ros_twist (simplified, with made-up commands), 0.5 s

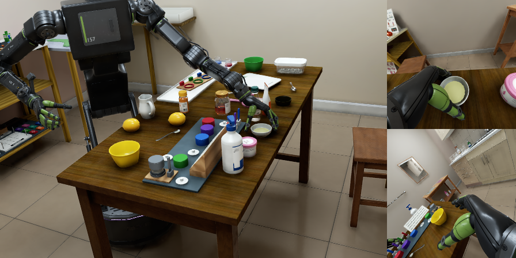R 377 -225 913, 41 87 -26, 90 -43 -1, 96, tips 15 -12 123, 21 106 124, 4 106 125, -13 107 122, -28 104 102. L 623 506 776, 38 -17 -91, -39 -92 1, 96, tips 15 11 124, 21 -103 125, 4 -104 125, -13 -105 122, -28 -103 103. Base. Camera 1904 -155 1514, -86 25 -45, 32 94 -9

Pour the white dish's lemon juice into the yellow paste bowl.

right_twist: {linear: {x: 0.000, y: 0.000, z: 0.000}, angular: {x: 0.00, y: 0.00, z: 0.00}}
right_gripper: {position: 0.096}
right_thumb: {thumb_x: 0.000, thumb_y: 0.000, thumb_z: 0.000}
right_index: {index_x: 0.000, index_y: 0.000, index_z: 0.000}
right_middle: {middle_x: 0.000, middle_y: 0.000, middle_z: 0.000}
right_ring: {ring_x: 0.000, ring_y: 0.000, ring_z: 0.000}
right_little: {little_x: 0.000, little_y: 0.000, little_z: 0.000}
left_twist: {linear: {x: 0.000, y: 0.000, z: 0.000}, angular: {x: 0.00, y: 0.00, z: 0.00}}
left_gripper: {position: 0.084}
left_thumb: {thumb_x: 0.000, thumb_y: -0.016, thumb_z: 0.001}
left_index: {index_x: 0.000, index_y: 0.003, index_z: 0.000}
left_middle: {middle_x: 0.000, middle_y: 0.020, middle_z: 0.000}
left_ring: {ring_x: 0.000, ring_y: 0.020, ring_z: 0.000}
left_little: {little_x: 0.000, little_y: 0.004, little_z: 0.001}
cmd_vel: {linear: {x: 0.000, y: 0.000}, angular: {z: 0.000}}
